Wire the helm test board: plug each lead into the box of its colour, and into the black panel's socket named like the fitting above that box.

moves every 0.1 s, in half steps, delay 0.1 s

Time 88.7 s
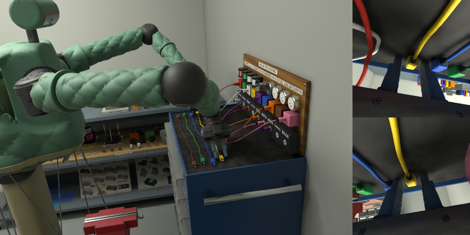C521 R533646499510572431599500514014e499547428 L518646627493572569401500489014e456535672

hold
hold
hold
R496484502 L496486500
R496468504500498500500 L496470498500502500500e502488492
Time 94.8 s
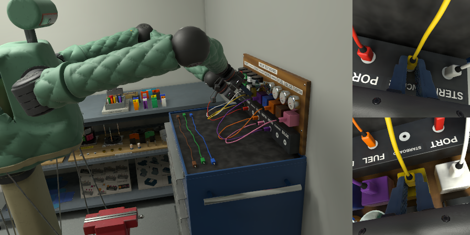C521 R582611585568573508488500599014e508530466 L578635619568573508489500599014e450536680

R500496500500500496511e501500512 L500496502500500496511
R498496498 L498496500
R498496498500500498500
hold
R490492499
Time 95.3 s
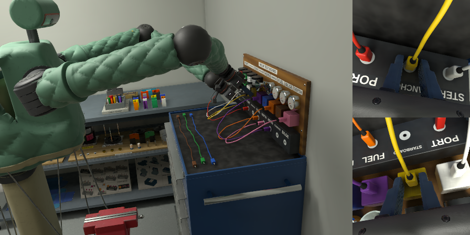C521 R583611585569572508488500599025e507529465 L579636619569572508489500599025e450536682

R480486497 L482488497
R470484496 L470484496
R450476493 L448474495e489490511
R432470492 L430462494e479476519
R415472487500502500500 L414452493500498502500
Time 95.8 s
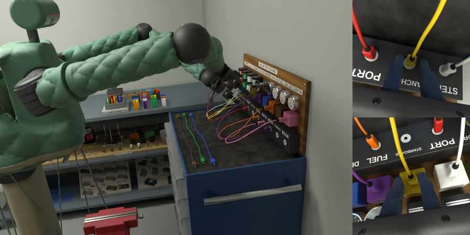C521 R573607584569572508488500599025e506525462 L569630618570571508489500599025e444531686

R405482483500504500500 L404446497500494502500
R413488469500514500500 L409438507500486500500e462472530
R426496454500524500500 L419434520500478500500e467464520
R445500437500532502500 L434440529500470502500e478466509
R464500426500536502500 L450454531500464502500e492476498
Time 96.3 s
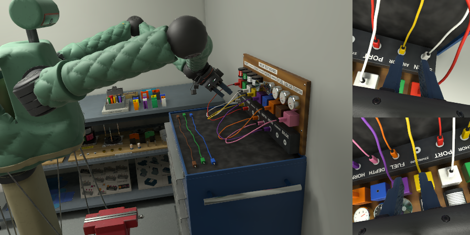C521 R553604574570572498503499600025e504522456 L547615621568572517475501597025e433521695

R475500413500540502500 L460468528500460502500
R475500407498542500503 L463482522500458500503
R471498402498542500500e493502472 L459492514502458500500
R467498398500542500500e490502461 L456496506502460500500
R466498392500540500500 L452496495500460500500
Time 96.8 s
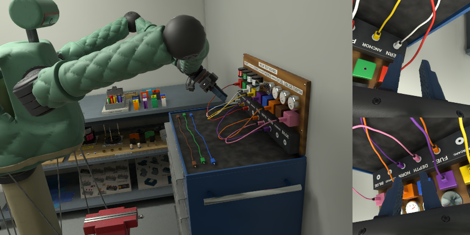C521 R546605550565572474538499592028e501521446 L537611626557572540442501581028e433517693

R464498388500540500500 L452496489500460500500e534502466
R466498392500540502500 L455498486500460502500e538502460
R466502392500542502500 L455502486502460502500e538508462
R464514394498542502500 L453512483500460502500e540518464
R463528400498542500500 L453522483500460500500
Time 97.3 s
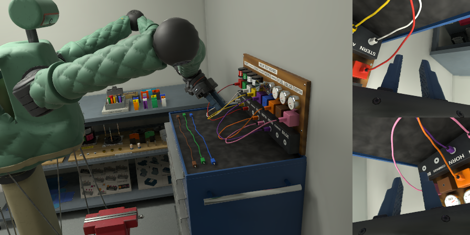C521 R538605525553572455565499576028e495523430 L527612623541572556419500559028e440517685

R462542414498542500500 L455532484500460500500
R460556422500542500500 L453548485500460500500
R463572434500540500500 L456558490500460500500e542552470
R467582446500540500500 L458568494500460500500e542558468
R468584458498540502500 L464568496500460500500e537562474
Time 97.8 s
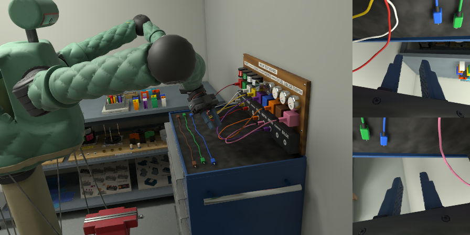C521 R528623503531572438590499544028e494534421 L515626619516572567403500523028e449526679

R474578469498540500500 L470564498500460500500e533566478
R481562481500538500500 L478550501500464500500
R485550489500534500500e517538523 L484540501500466500500
R488532497500526500500 L490524501500474500500
R492518502500516500500 L492516502500484500500
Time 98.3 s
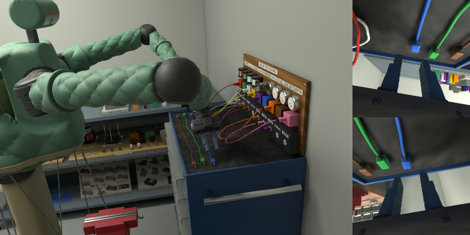C521 R524639497510572431599500514028e497545423 L510639618494572569400500492028e454539675

R496504502500508500500 L496504502500492500500
R498498500 L496500502
hold
hold
hold
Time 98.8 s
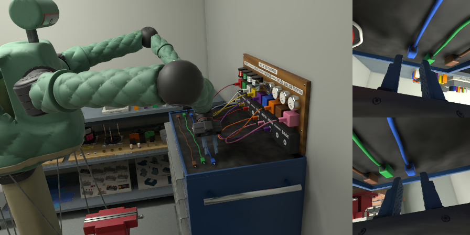C521 R524640497507572431599500510028e497545423 L510640619492572569401500488028e455540675

hold
R498496504
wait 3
R498500500500498500500 L498500504
R498506496500496500500 L498506506500502500500
R496514492500494500500 L495516512
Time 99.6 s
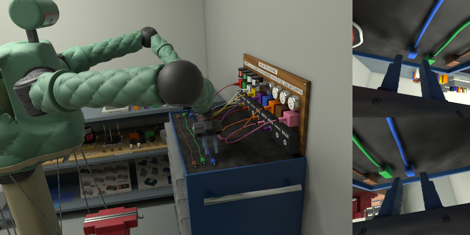C521 R524641497508572431599500512028e497546423 L510641619492572569401500489028e455540675

R499520488 L495522514498502500500
R499520486 L495520516
R499516490 L497514512
R498508494 L498508508
hold
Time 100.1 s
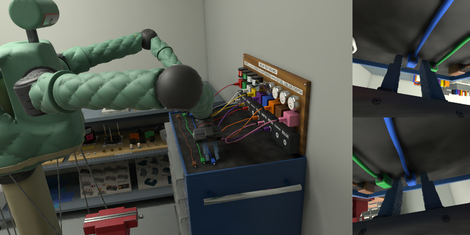C521 R525646494509572431599500513028e496548422 L510645622493572569401500490028e454543677

hold
R498496502500500500472 L496498500500500500472
hold
hold
hold
hold
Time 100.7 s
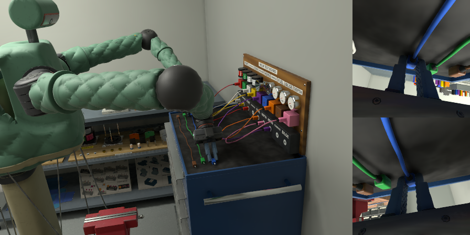C521 R525646494509572431599500513014e496548422 L510646622493572569401500490014e454543677

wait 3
R496484502 L498484500
R496470504500498498500 L498468498500502500500e502488494
R496452508500492498500 L498450496500508498500e500472492
R495440512500486500500 L498436492500514498500e496464496
R497434514500476500500 L501428484500524500500e496458492
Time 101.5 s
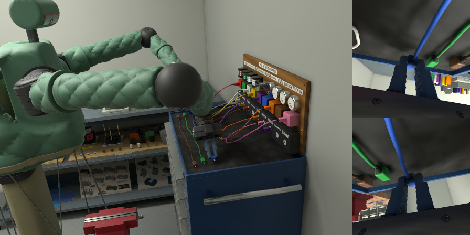C521 R525639495512572432599500517014e495544420 L510639621496572569400500494014e452537678

R503430516500468500500 L507422476500532500500e494452492
R509428513500464500500 L516420471500536500500e495450488
R520424509498460500500 L524414465500538500500e495448486
R528424503498460500500 L532412458500540500500e497450480
R534424502500462500500 L541414450500540500500e501454474
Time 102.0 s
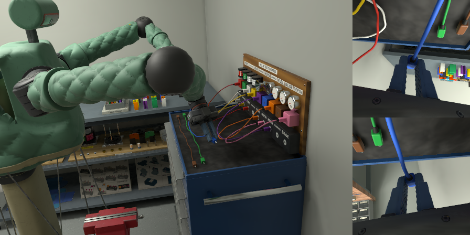C521 R529619498535572440587500550014e490533415 L515616612519572566404500528014e449521676

R542430498500462500500 L549424442500538500500e508464468
R550438499500460498500 L558432433500540500500e514472461
R558454497500460498500 L566448425500540498500e522484455
R562468499500460500500 L570464420500540498500e529496451
R564480503500460500500 L575478414500540500500e535506446
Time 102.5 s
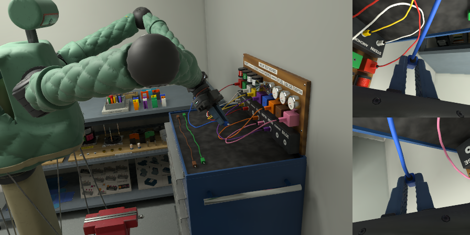C521 R541607497552572454567500574014e482527406 L529601596539572557417500556014e452512666

R562490507500462498500 L575490414500540500500e537516446
R560494509500462498500 L573496416498540498500e535520448
R555498515500460500500 L569498416498540498500e533522452
R551502523500460500500 L560500417498540498500e532528454
R545508528500460498500 L554502417498540500500e530530458
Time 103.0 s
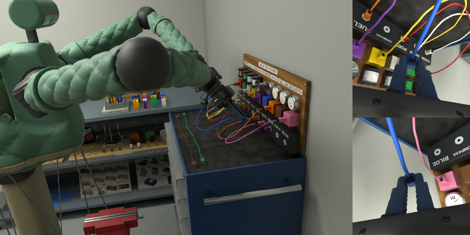C521 R559605500565572477534500594014e478528401 L550600571558572538445500584014e460514653

R532522534500460498500 L546508426498540500500e526532465
R526534539502460500500 L540512432500540498500e526534467
R522550547502460500500 L537516436500540498500e523538475
R521562551500462500500e527556515 L535522444498538500500e523542477
R530574548500468500500e533564524 L540526458498532500500e521544481
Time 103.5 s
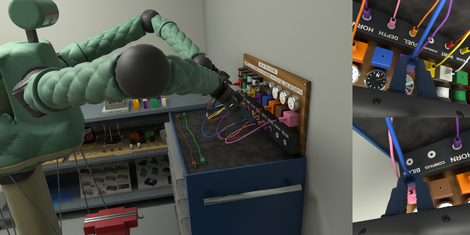C521 R566615509570572498502500600014e480535401 L561603554567572518474500597014e464520647

R538576538502478500500e536550534 L545526474498522500500e521544479
R549566527502488500500 L553524491498512500500e523546473
R555554515 L558516503500506498500e521544473
R554540511 L554510507e519540473
R544526506 L544508508e517534473
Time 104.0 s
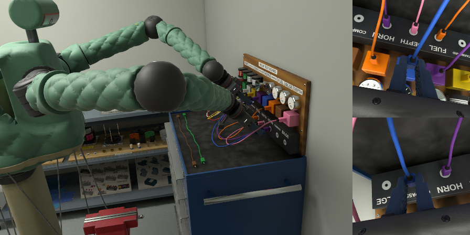C521 R579632516569572508489500599014e488543409 L575610550569572508489500599014e468527643

R528510505500500498500 L528500505
R516502503 L516498503
R506496502
hold
hold
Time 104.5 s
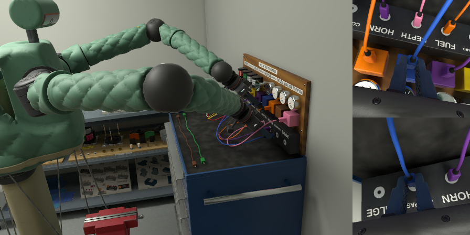C521 R586635517569572508489499599014e489544411 L581610550569572508489500599014e469529641

hold
hold
R500496502 L500498502
R502496502 L504498502
R508496502 L508498504
R512498505498500500500 L512496505
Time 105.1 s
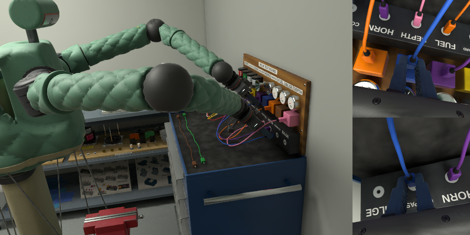C521 R586635517569572508489499599014e490544412 L582611551569572508489500599014e469529641

R514498505 L514496505
R514496503 L514496503
R518496503 L518496505500500500500
R522498503 L522498503
R522498505 L522498505
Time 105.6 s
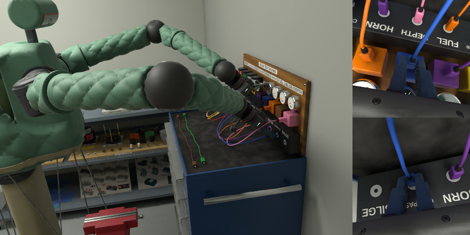C521 R589635517568573507489500599014e491544414 L585611551568573508488500599014e470531639

R522498505 L520498503
hold
hold
R508498502 L508498502e505506488
R500498502502498498511 L500498502498500496511
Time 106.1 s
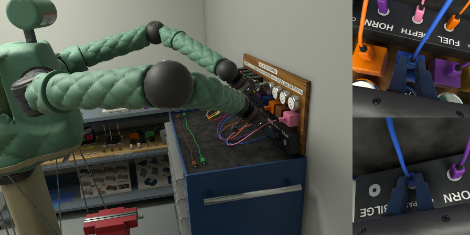C521 R590635517568573507489501599014e492544415 L586611551568573508488500599014e470532638

R498496502 L498498502
hold
R500496502500500498500
R492492502 L488488501
R480486499 L478484499
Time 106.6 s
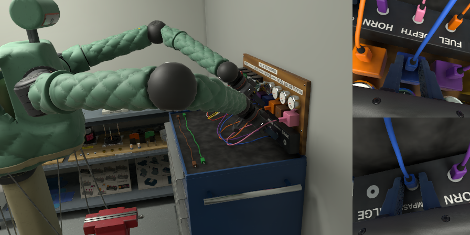C521 R591636518569572508488500599025e491544414 L587611551569572508488500599025e470530640

R468482498 L470482498
R448472495 L450474497
R430462492e483488477 L430470494e491480512
R414452489500502500500e476484469 L412472493500498500500e489474511
R407444483500506500500e472486464 L404480497500496500500e489480515
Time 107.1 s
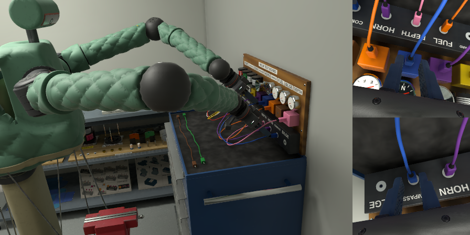C521 R577628516569572508489500599025e485541406 L573605550569572508488500599025e466523645

R409436473500514500500e470486464 L405490513500488502500e491490518
R424432466500522500500e474484471 L416494530500478502500e493492512
R440440459500530502500e483484483 L429500548500468502500e493496512
R456452460498536502500 L443500563500462500500e495500510
R462468462498542500500 L450500577500460500500e493500516
